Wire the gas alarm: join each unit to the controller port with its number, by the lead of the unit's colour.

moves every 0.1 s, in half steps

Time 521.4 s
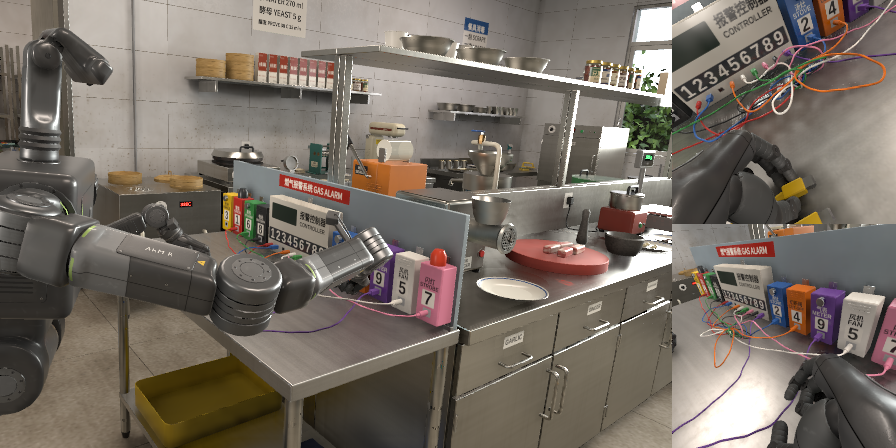C513 R499598533440574529544500590013t517527606i517567608m506543574r490540566l478539559e469568437 L404627625516598485417505444016t515469625i524439626m506437625r490460566l479461559e314607581

L498506496t500499500i500501500m500505500
Lt500494498i499503499m500502499
Lt501487496i498507498m500504498r500500498l500499499
Lt502479493i498510497m499507497r500500497l501500497
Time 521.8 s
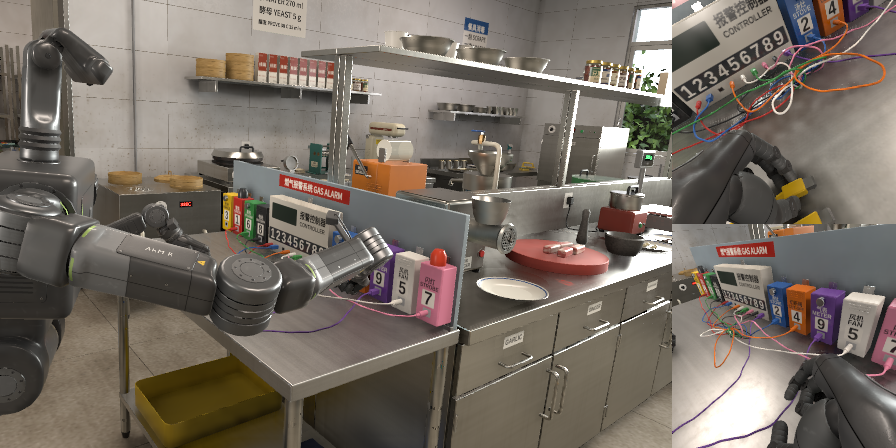C513 R499598533440574529544500590013t517527606i517567608m506543574r490540566l478539559e469568437 L404627625516598485417505444013t515468625i524441626m506440625r490460566l479461559e314608580

Lt502479492i498511496m499509496r500500497l501500497
Lr500500497l501500497
Lt502480493i498511496r500500497
L500506497r500500497l500500498
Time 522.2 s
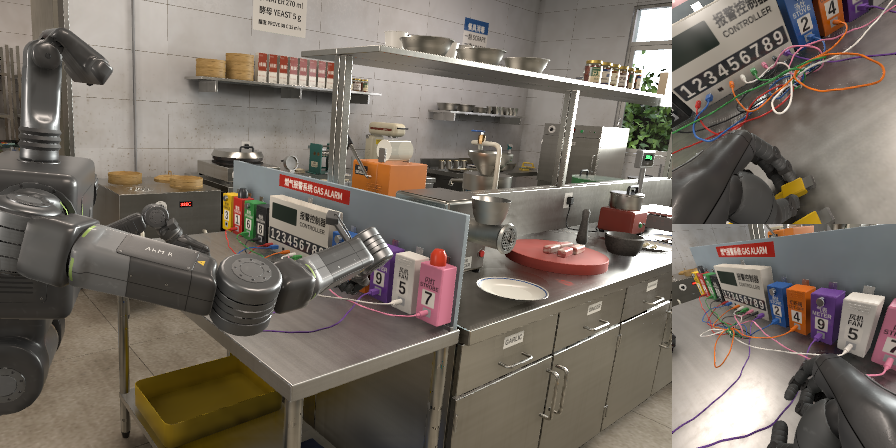C513 R499598533440574529544500590013t517527606i517567608m506543574r490540566l478539559e469568437 L404627625516598485417505444011t515466624i524441626m506440624r490460561l479461555e314608580

hold
Lr500500497l500499498
hold
L500494497
L500472497i498511496m500508497r499499498l500499499
